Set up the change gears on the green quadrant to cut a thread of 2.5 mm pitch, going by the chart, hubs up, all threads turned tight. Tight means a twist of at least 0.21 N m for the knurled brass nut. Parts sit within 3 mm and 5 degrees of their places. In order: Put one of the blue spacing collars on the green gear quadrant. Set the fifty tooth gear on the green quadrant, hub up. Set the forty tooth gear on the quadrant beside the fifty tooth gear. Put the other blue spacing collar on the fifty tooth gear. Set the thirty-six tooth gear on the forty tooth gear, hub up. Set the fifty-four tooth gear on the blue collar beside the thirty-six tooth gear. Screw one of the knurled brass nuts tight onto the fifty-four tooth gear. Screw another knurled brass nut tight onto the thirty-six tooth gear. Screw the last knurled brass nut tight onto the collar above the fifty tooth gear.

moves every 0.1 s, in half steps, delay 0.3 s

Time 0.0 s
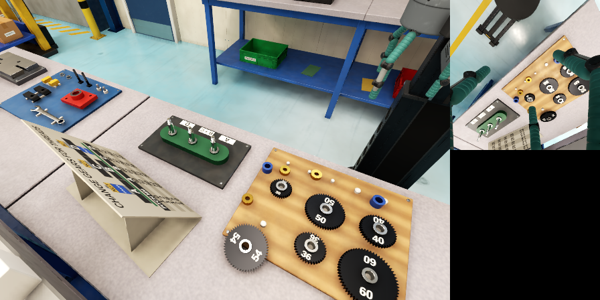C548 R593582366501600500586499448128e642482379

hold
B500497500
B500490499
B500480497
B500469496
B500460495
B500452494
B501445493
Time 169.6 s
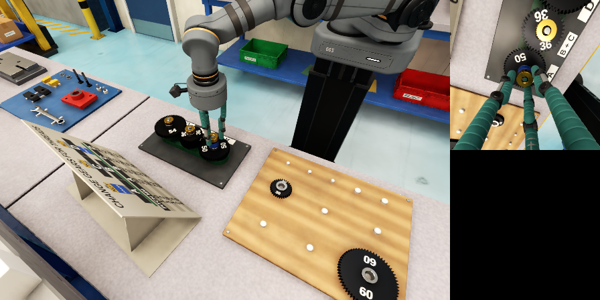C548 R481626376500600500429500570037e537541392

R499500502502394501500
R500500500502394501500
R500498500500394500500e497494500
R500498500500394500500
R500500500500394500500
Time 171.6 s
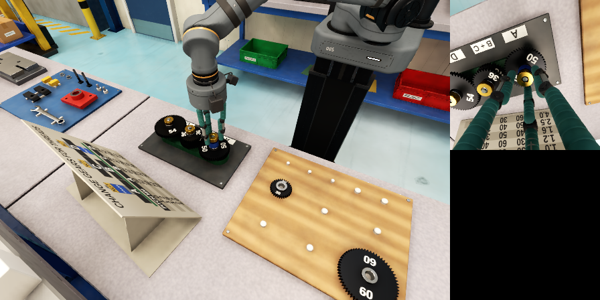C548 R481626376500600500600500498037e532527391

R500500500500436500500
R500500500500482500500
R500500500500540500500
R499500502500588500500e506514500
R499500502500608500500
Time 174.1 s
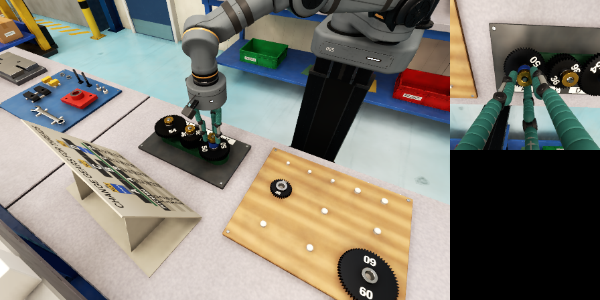C548 R481626376500600500401500487030e536536391

R500500500499612502500
R500500500497612500500
R500500500498604499500
R500500500500564500500
R500500500500522500500
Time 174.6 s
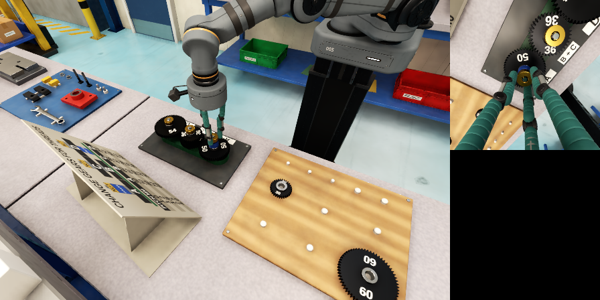C548 R481626376500600500447500585030e537540392

Re506520502
R500500500500500500500e506520500
hold
hold
R500500500500498500510
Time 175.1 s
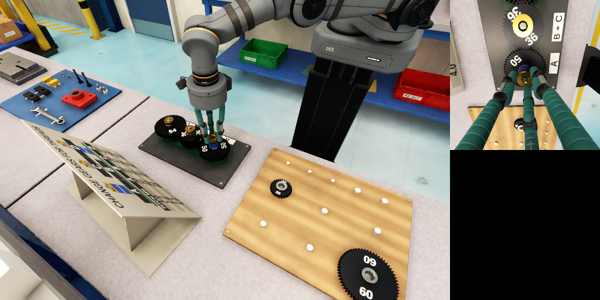C548 R481626376500600500484500599030e537542392

R500500500500490500507
R500500500500452500500
R500500500500412500500
R499500502502394501500
R500500500502390501500
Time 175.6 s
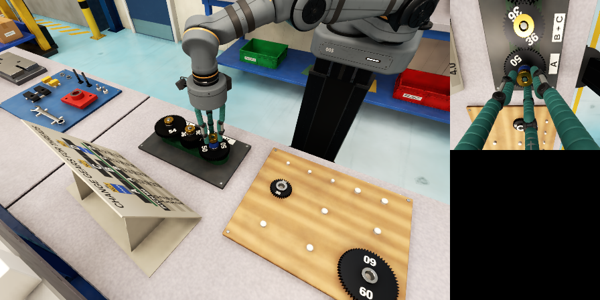C548 R481626376500600500480500598036e537543392

R501500498500390500500e500490500
R500498500500390500500
R499500502500390500500
R500500500500390500500
R500500500502390501500
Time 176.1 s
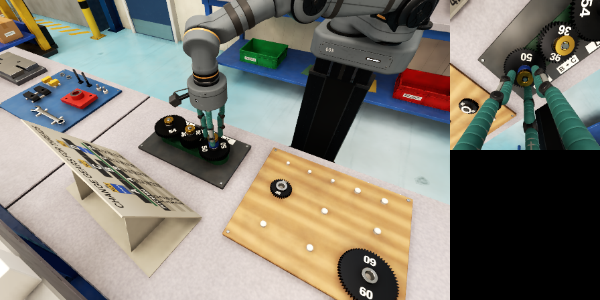C548 R482626376500600500409500542037e537539391

R500500500502390501500
R500500500501390498500e497490500
R498498499501390498500
R500500500501392498500
R500500500500392500500
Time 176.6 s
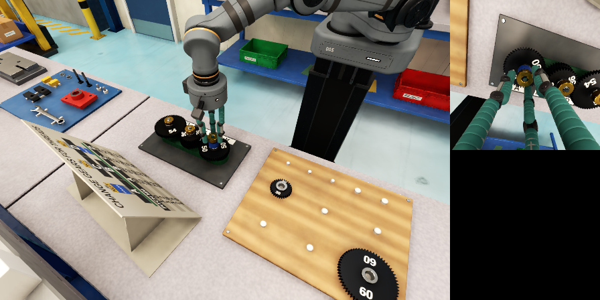C548 R482626376499600500417500444037e536535391

R499500502500390500500e499494502
R500500500500390500500
R500500500500390500500
R500500500501390498500
R500500500502390501500
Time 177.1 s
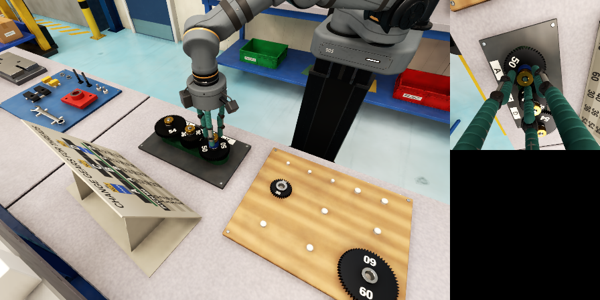C548 R481626376500600500506500400037e534532391

R500500500502390501500
R500498500500390500500
R498498499501390498500e493492499
R500502500501392498500
R501500498500398500487
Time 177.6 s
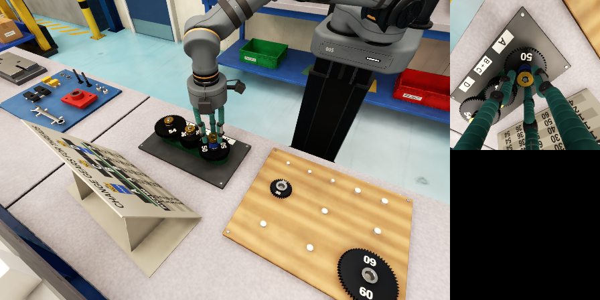C548 R481626376499600500589501454037e533528391

R500498500500434500500
R500500500500482500500
R499502502500542500500
R500500500500588500500e508516499
R502500501500608500500
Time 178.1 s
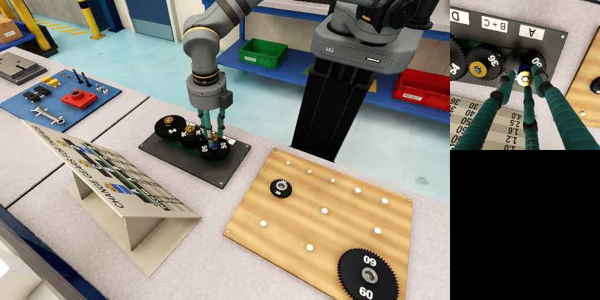C548 R481626376500600500591500541037e531525391

R500500500499610502500
R499500502499610502500
R499500502500610500500
R499500502500610500500e507514501
R499500502499612502490
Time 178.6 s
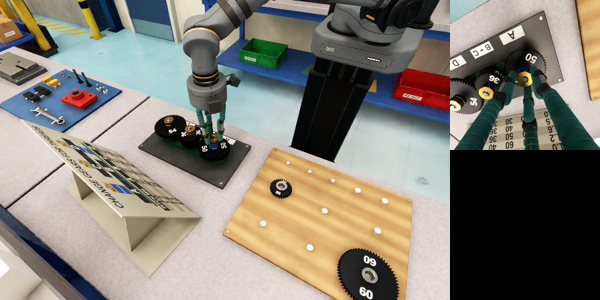C548 R482626376500600500595500469031e533528391

R499500502499612502500
R499500502499610502500
R499500502499610502500e507516501
R499500502499612502500
R499500502499612502500
